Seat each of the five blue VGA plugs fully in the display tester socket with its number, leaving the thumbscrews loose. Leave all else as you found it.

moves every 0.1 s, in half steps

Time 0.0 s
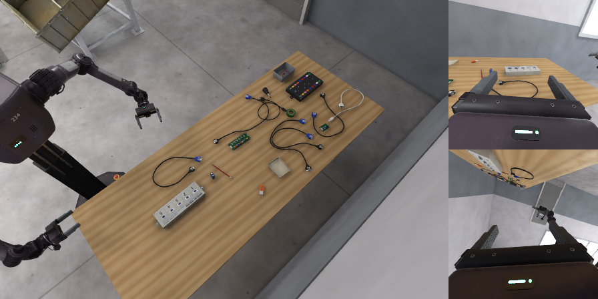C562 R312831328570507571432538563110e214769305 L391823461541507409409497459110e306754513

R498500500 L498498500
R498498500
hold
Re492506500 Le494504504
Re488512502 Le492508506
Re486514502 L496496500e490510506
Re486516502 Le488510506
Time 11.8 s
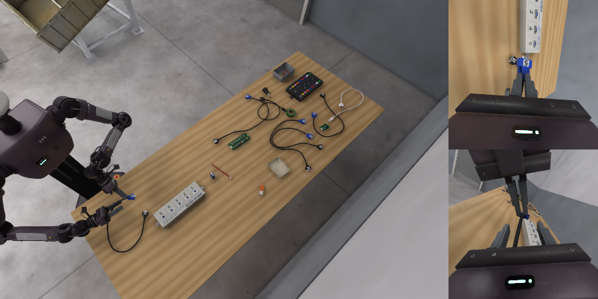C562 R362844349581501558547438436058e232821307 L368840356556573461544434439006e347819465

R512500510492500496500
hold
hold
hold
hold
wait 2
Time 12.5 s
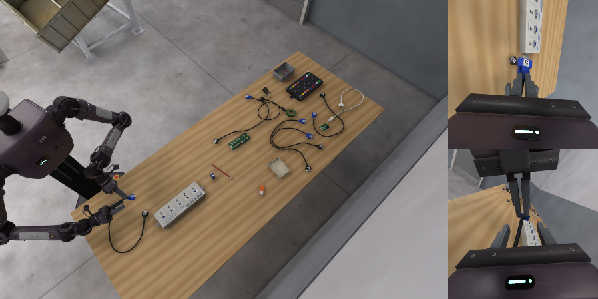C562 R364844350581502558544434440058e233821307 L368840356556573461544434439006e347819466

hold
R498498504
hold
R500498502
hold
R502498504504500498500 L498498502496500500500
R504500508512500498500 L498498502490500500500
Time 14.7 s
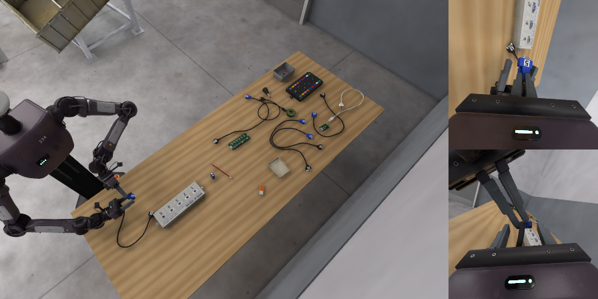C562 R375844358582486555543451424058e244828318 L368840357557561445545421459006e358805474

hold
R498496502500500500460
R498498504500500500465
R498498504
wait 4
L496500500500500500537
hold
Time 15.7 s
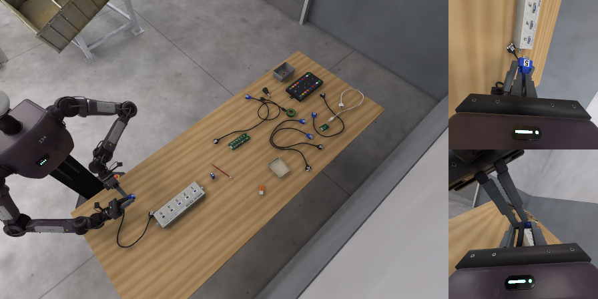C562 R375843358582487555543451424033e244828318 L368840357557561445545421458006e358805474

hold
hold
L498500500
hold
L494498506
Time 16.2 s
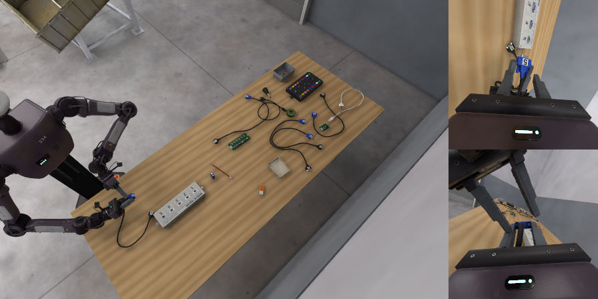C562 R375844358582487555543451424033e244828318 L368840357557561445545421459042e358805474

L486490516
L483474532502500498515
L485460552506498498500
L495460564510496498500
L513470566514494496500
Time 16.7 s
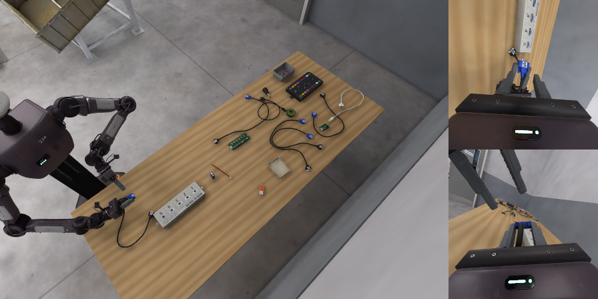C562 R375843358582487555543451424033e244828318 L365833365558563448545422456043e355803483

L525478565516492496500
Re506494488 L519486544512494496500
Re509486474 L508494518
Re509484470
Re511484470
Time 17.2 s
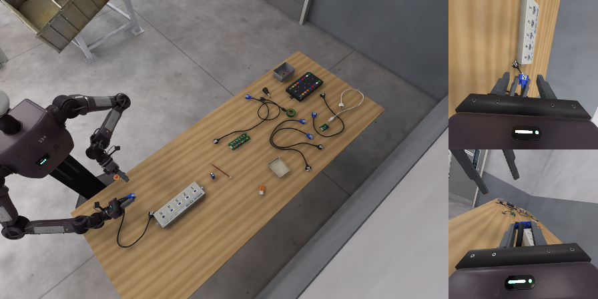C562 R375844358582487555543451424033e244826313 L370829377561566456545425451058e345807489

R498496500500500502500e507486474 L510494514504498500500e476520500
R500490500502502508500e500492486 L533488547514494498500e438544505
R504486498504506516500e494496496 L551486571522492496500e418550504
R510482496507512526500e492498498 L560484581526490495500e426544497
R518482492511516536500e498500498 L566484585528488497500e444536489
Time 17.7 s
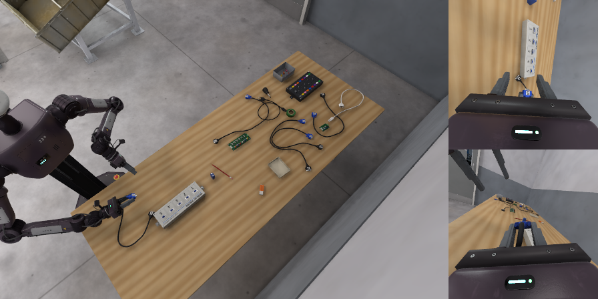C562 R377841358586496551545459421033e244824310 L380826390565570469546432443058e330817490

R526488487511518542500e508502502 L570484585528490497500e462528483
R532496487511520542500e520504506 L570484585528490497500e480518484
R534500487513524542500 L568484585528488497500e496510486
R534500489513526540500 L568482585528490499500e510504488
R534502487511528540500 L566480585528490499500e518500490
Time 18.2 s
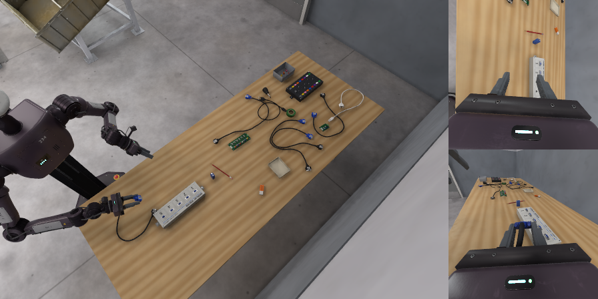C562 R385840354590524536540485409033e249825312 L398823411568573492550446432058e323822486

R534504485511530540500 L566480585528490499500e524496494
R532504483513532536500 L566480585528490501500e530490499
R532504483511534534500 L564480583528490501500
R532506485511536534500 L562480583528490501500
R530506485509538534500 L562480583526490503500
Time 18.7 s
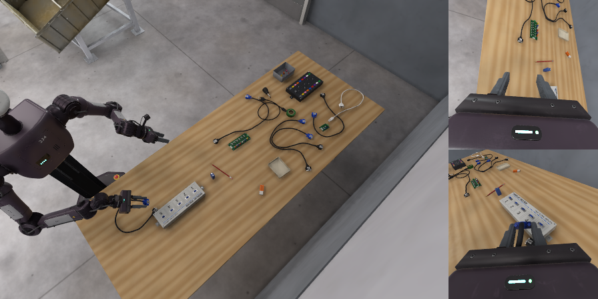C562 R395842350584552513512506401033e265826320 L417818434567572517557466425058e330820486

R530506485509538532500 L562480581526490503500
R528508483507540528500 L562480581528490503500
R524512482505542526500 L562478581528490503500
R520512484505542526500 L560478579526490503500
R518514486503544526500 L558478577524490504500
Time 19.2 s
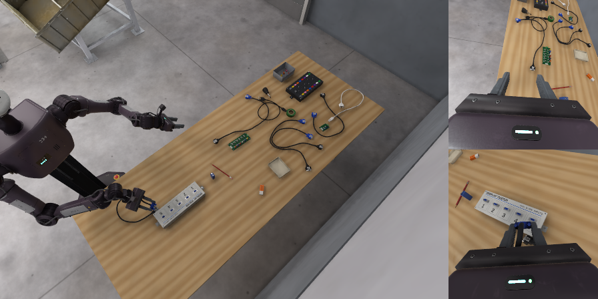C562 R404845345564576487466512407033e284822330 L437812460561566544566490425058e340812488

R518518484502546524500 L551480567520492504500
R520522484502546520500 L535486547514494502500
R520530482500542518500 L517490528510496500500
R518546482498536514500 L504494512
R514554484498526510500 L498496502
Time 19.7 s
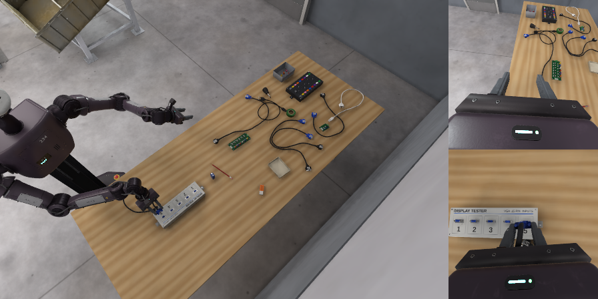C562 R411854341538586466430502429033e301810339 L447810471556561555570501428058e345806490

R508544486498514504500
R502528492
R498512496500500500500
hold
hold
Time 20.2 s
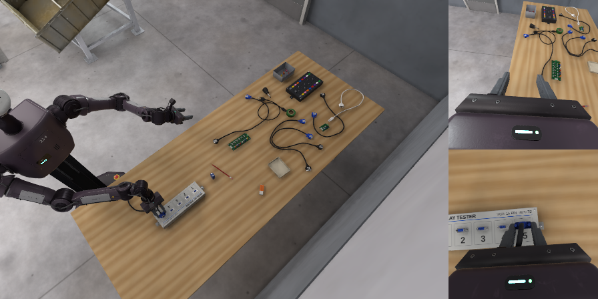C562 R413862339533586462425500433033e305806342 L447810471556561555570500428058e345806490

R496498500
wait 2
R494496498 L496496498
hold
R494498498
hold
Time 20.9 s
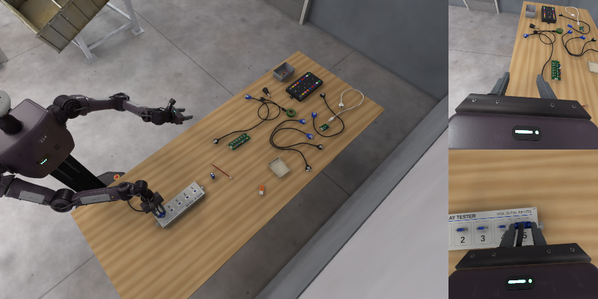C562 R412862339533586463426500433033e305806342 L447809471556561555570500428058e345806490

hold
R498502498502502500500
R498506496
R498506496502500500500
R496504498
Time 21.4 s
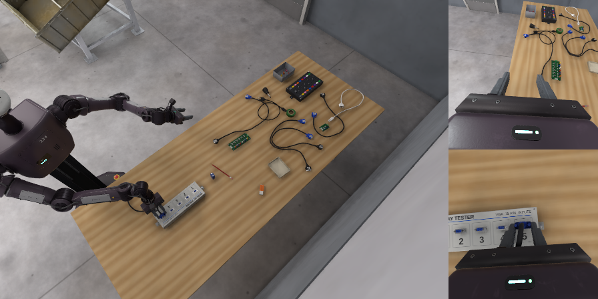C562 R413863338533587463425500434033e305806342 L447809471556561555570500428058e345806490

R496506498
R496508498
R494508498e508490498
R494514498e508490498 L496498498
R496518498e508490504
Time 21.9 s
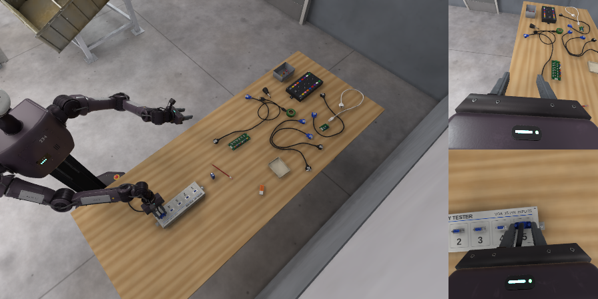C562 R413865338534587463425501434033e306805342 L446809471557561555570500428058e346806490

R496524498e508488508
R496524498
R494524498
hold
hold
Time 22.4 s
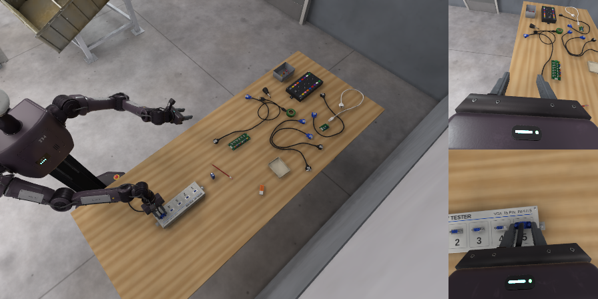C562 R413866338534586463425501434033e306804342 L446809471557561555570500428058e346806490

hold
R494512498
R494504498
R494498498
R494494498
hold
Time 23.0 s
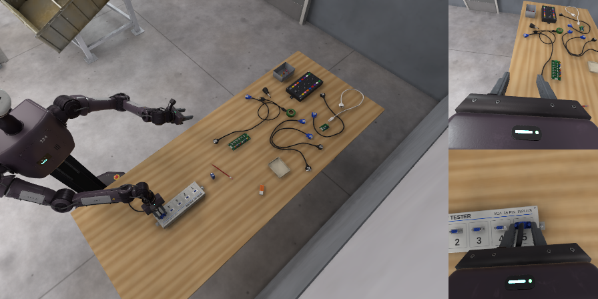C562 R413866338533587464425501434033e306805341 L447810471556561555570500428058e346806490

R496492498
hold
hold
R496492498500500498510
hold
hold
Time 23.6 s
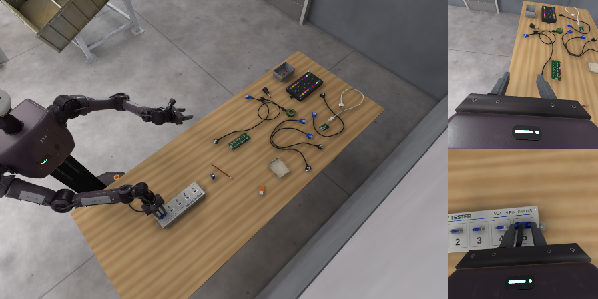C562 R413866338533587464425501434033e305806341 L447810471556561555570500428058e345806490

hold
R494498500498500500500
hold
R496498502
R488490508
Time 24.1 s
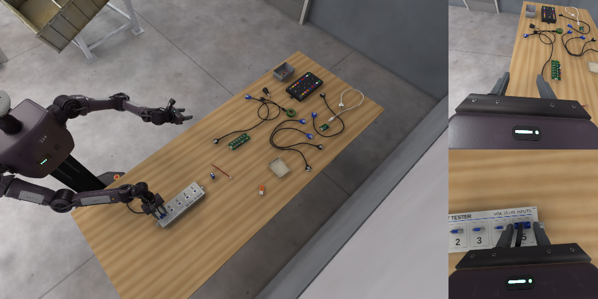C562 R413865338533587463425501434043e305805341 L447809471556561555570500428058e346806490

R478478518500500500515
R465456529502502498500
R455436535502506496500
R453420529506514492500
R458410517510522488500 L496498498500502500500
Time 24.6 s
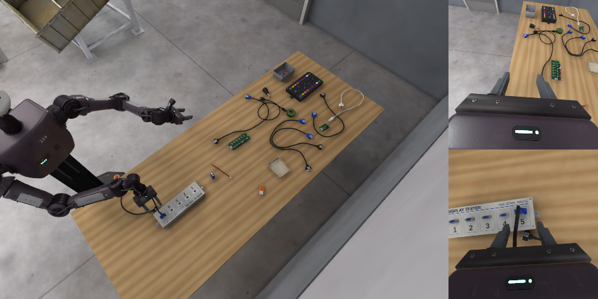C562 R404852346535587464422505438058e298813337 L446809471556561555570500428058e345806490

R464408503512532484500 L492504490500508502500
R468412495514538480500 L486512480502516504500
R472418489518542478500 L477524466504526506500
R472426485520544476500 L467534453506538510500
R470438481518542476500 L463538447508544510500
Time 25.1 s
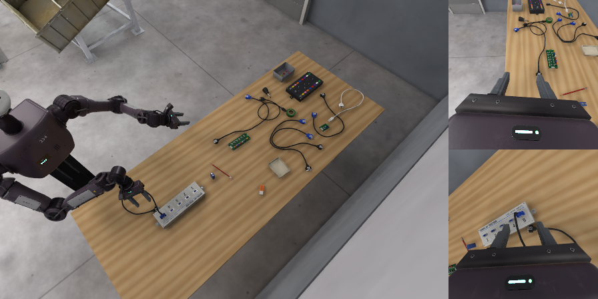C562 R396829345538585465409529471058e296814333 L442815464563564544553506416058e338813489

R468448479518542476500 L461538445510546508500
R466460477520542476500 L461538443510546506500
R462468477520540476500 L463538443510546504500
R458476475522540476500 L463538443512548502500
R457482471522542478500 L461538443512548500500e440522491
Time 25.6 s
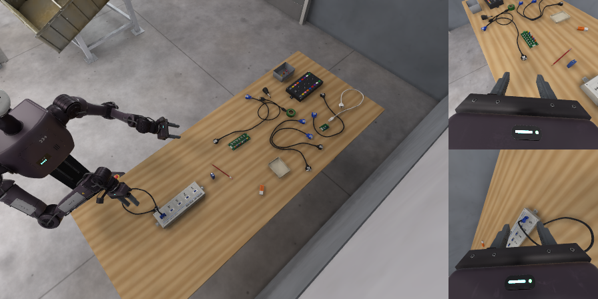C562 R386818339544583465416551515058e290815324 L432826448574564519510518402058e321822486

R453488469522540478500e467512469 L461536445512546498500e446512501
R449494469522540476500e459514469 L465534447512542496500e462494519
R449496469522540476500 L473526461508530496500e480486524
R449498467524540478500 L480516476504520498500e492488518
R447500467524538478500 L490508488502510500500e498496506
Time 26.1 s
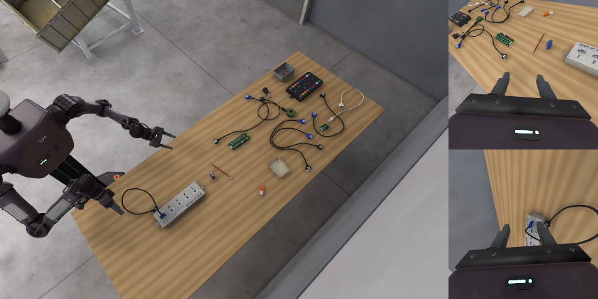C562 R373816330549580466443559557058e279818314 L424834436579561499478527406058e312821491

R447500467524538478500 L496502496e502502496
R447498467526540479500 Le502502496
R447498467526538479500
R447498467524536478500
R451498469522534480500
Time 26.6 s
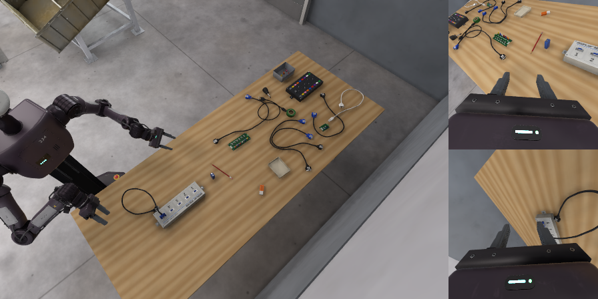C562 R358816321554578467481549585058e263819306 L424835436579562498477527406058e311821491

R460498475518526486500
R474500483512516490500
R488500494504508496500 L498498500
hold
R498498500500500500500
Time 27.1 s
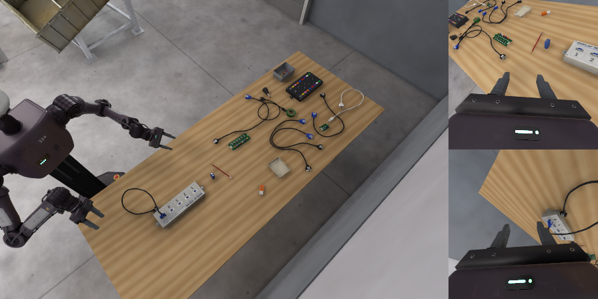C562 R353816318555576466497542591058e257819304 L424835436579562499477527406058e311821491

hold
hold
hold
B501502500
B503506500
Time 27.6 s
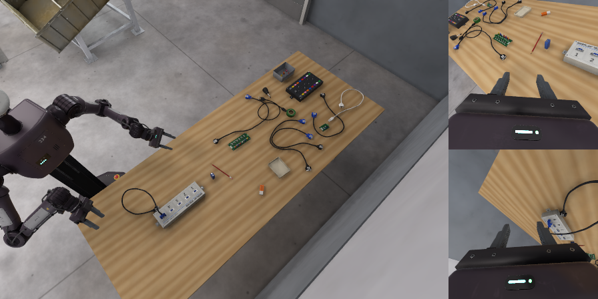C562 R353816318555577467497541591058e257819305 L424835436579562499477527406058e312821491

B505510499
B507514499
B509518499
B511521499
B513525499
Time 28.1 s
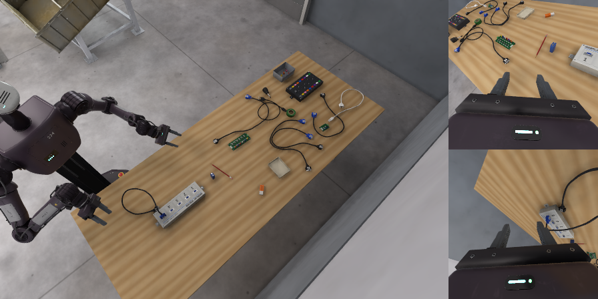C562 R360816322555577467497541591058e265819310 L432835440579562498477527407058e320821496

B515529499
B517532498
B518535498
B520539498
B521542498
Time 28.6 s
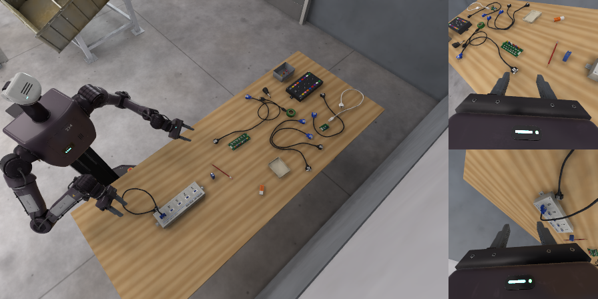C562 R380816334555577466498541591058e282819321 L453835451579562498476527407058e339821506

B523545498
B524548498
B526551497
B527553497
B528555497
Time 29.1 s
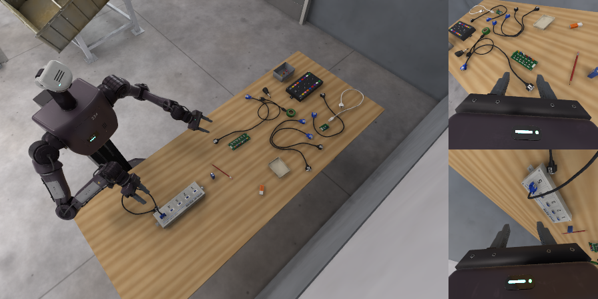C562 R406816349554577466499541591058e307819336 L480835466579562497475527407058e365821522

B529557497
B530559497
B531561497
B532562497
B533563497
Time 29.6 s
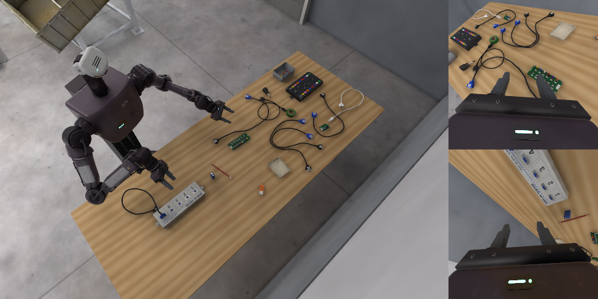C562 R438816368554577465500542591058e338819356 L513835483579562496474527407058e399821540

B533564497
B533564497
B533565497
B534566497
B534565497
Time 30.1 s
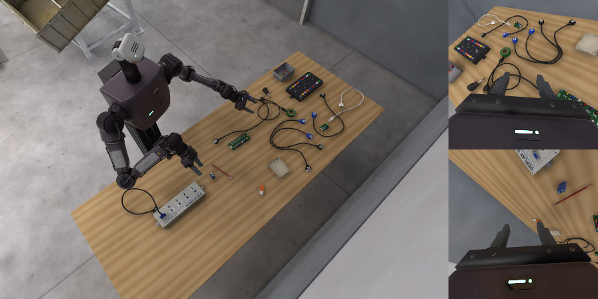C562 R472816387554577464501542591058e372819376 L549835502579562495473527408058e435821560

B533565497
B533564496
B533564496
B532562497
B531561497
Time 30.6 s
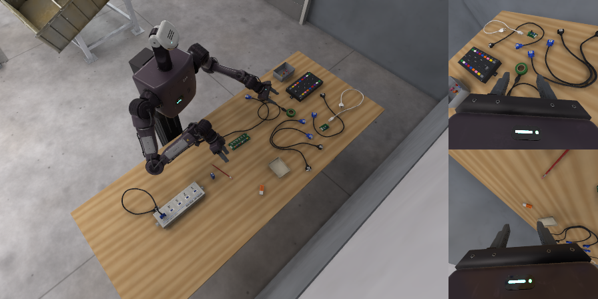C562 R506816405553577464502542591058e406819395 L584835519578562494472527408058e471821578

B531560497
B530559497
B529557497
B527554497
B526551498
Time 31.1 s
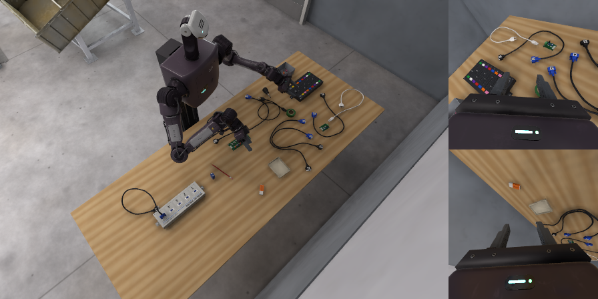C562 R537816421553577463503542591058e437819413 L616835534578562493471527408058e504821595

B525549498
B524546498
B523544498
B521541498
B519537498
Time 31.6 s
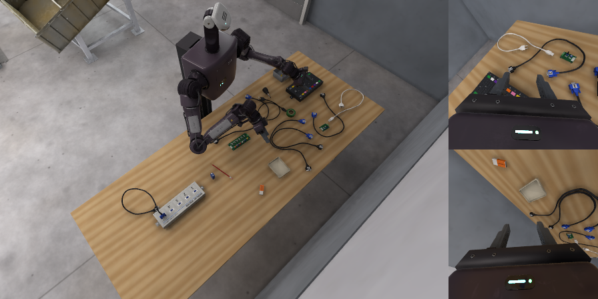C562 R559816432552577463504542591058e461819426 L639835545578562493470527408058e530821608

B517534498
B515530498
B514527498
B512523499
B510520499
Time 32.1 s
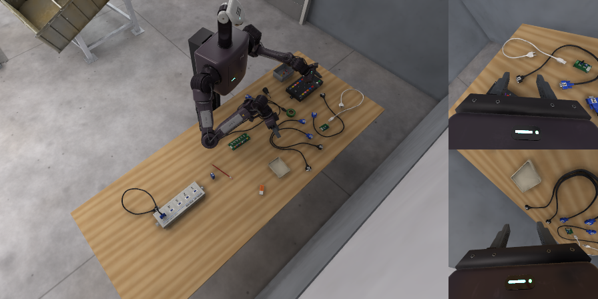C562 R574816440552577462505542591058e477819435 L655835552578562492469527409058e547821616

B508516499
B506512500
B504508500
hold
hold
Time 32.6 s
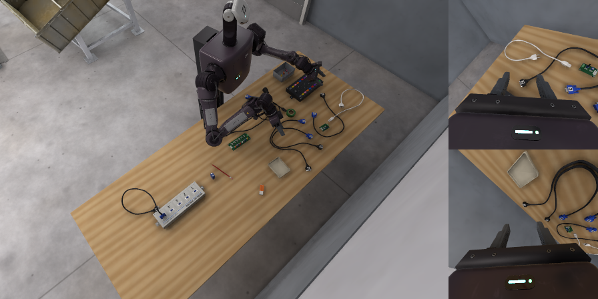C562 R580816443552577462505542591058e483819438 L661835555578562492469527409058e553821619

hold
hold
hold
L498500498
L494502488500502500500
